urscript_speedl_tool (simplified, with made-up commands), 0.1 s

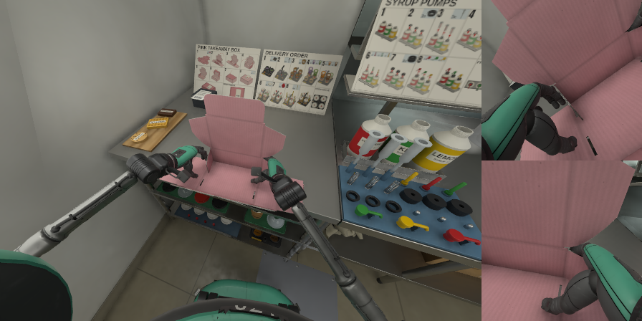R 68 484 389, -44 80 42, 40 -24 88, 77, tips 22 4 125, 22 98 125, 4 94 125, -12 91 122, -28 92 108. L -157 460 398, 20 94 26, -35 32 -88, 60, tips 15 -9 124, 24 -83 125, 7 -85 125, -9 -40 66, -21 -40 59. Base. Head 7 42. Camera 508, 0 73 68, 100 1 0

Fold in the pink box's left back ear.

right: speedl(in_tool([0.000, 0.000, 0.000, 0.00, 0.00, 0.00]), a=5)
right: rq_move(40)
right: set_thumb([0.000, 0.000, 0.000])
right: set_index([0.000, 0.000, 0.000])
right: set_middle([0.000, 0.000, 0.000])
right: set_ring([0.000, 0.000, 0.000])
right: set_little([0.000, 0.000, 0.000])
left: speedl(in_tool([0.071, -0.047, 0.027, 0.05, 0.06, 0.10]), a=5)
left: rq_move(96)
left: set_thumb([0.000, 0.000, 0.000])
left: set_index([0.000, 0.000, 0.000])
left: set_middle([0.000, 0.000, 0.000])
left: set_ring([0.000, 0.000, 0.000])
left: set_little([0.000, 0.000, 0.000])
set_base([0.000, 0.000, 0.00])
set_head([0.00, 0.00])
